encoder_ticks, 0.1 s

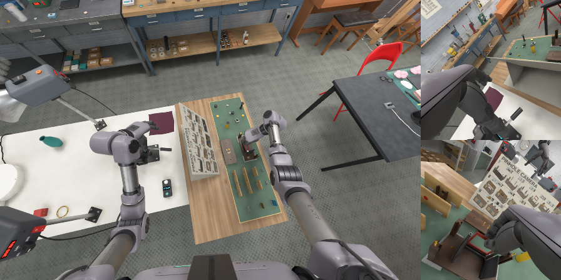R joints 34 10 47 49 -97 -107, 499 -247 114, -6 10 -99, -18 98 11, 0, tips 15 38 124, 21 51 125, 5 53 124, -12 43 56, -28 40 51. L joints 8 10 122 21 -94 -10, 480 270 319, 0 0 -100, -94 34 0, 96, tips 15 12 123, 26 -105 124, 5 -106 125, -16 -106 122, -40 -102 103. Torso joints 732. Base. Head -3 69. Camera 216 -3 939, 36 -2 -93, -5 -100 0
2439,2157,2578,2600,947,832,0,15,38,124,21,51,125,5,53,124,-12,43,56,-28,40,51,2144,2162,3440,2284,982,1934,96,15,12,123,26,-105,124,5,-106,125,-16,-106,122,-40,-102,103,732,0,0,2048,2016,2830

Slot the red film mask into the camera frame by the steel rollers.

2440,2156,2573,2598,952,829,0,17,47,121,20,45,123,5,49,122,-12,43,56,-28,40,51,2144,2162,3440,2284,982,1934,96,15,12,123,26,-105,124,5,-106,125,-16,-106,122,-40,-102,103,732,0,0,2048,2015,2830
